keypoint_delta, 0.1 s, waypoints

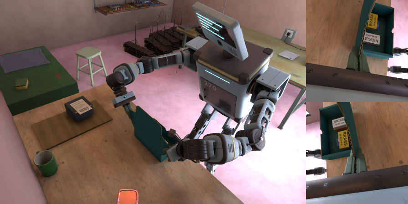R -73 746 793, 43 74 -52, -78 1 -63, 2. L 98 746 584, -44 72 53, 77 1 64, 2. Base. Camera 1772, 3 63 78, 100 -5 0

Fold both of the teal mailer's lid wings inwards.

R512500508481500483485500492 L511500510479500485489500488 B500500500
